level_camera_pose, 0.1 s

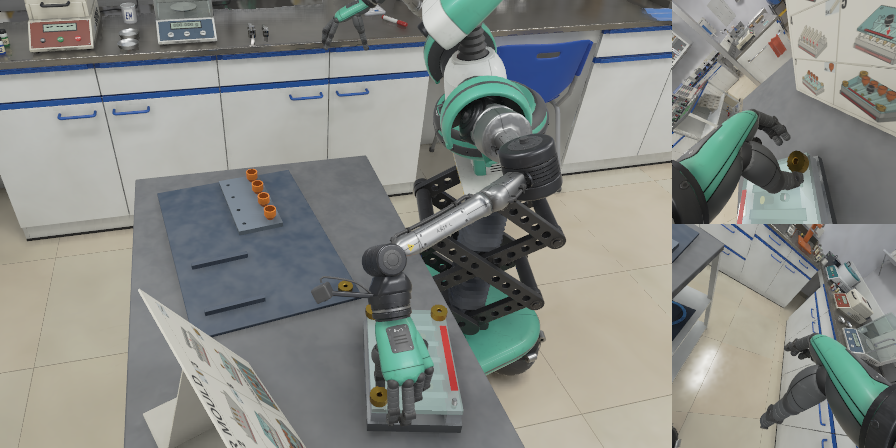R 47 638 1678, 0 100 0, -100 0 2, 96, tips 15 -12 123, 21 106 124, 4 106 125, -13 107 122, -28 104 102. L 104 768 543, 2 100 -9, -26 9 96, 50, tips 18 -10 125, 23 -74 126, 6 -74 125, -10 -40 66, -21 -39 60. Base. Camera 844, 2 61 79, 100 -3 0
R512660670500600500400500502096t500500500i500500500m500500500r500500500l500500500 L526692386502600491474509596050t500500500i500500500m500500500r500500500l500500500 B500500500

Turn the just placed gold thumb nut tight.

R512659669500600500400500502096 L527692380502600491474509596040t493490499l501500500 B500500501
